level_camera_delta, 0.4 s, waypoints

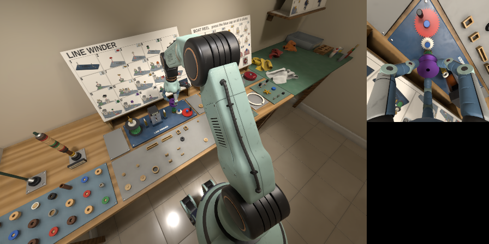R -63 553 581, 0 100 0, -61 0 -79, 43, tips 0 -29 146, 26 15 146, -27 15 146. Base. Camera 669, 0 80 60, 100 0 0

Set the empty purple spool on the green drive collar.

R500508501500500500485t500505498i493496498m506496498
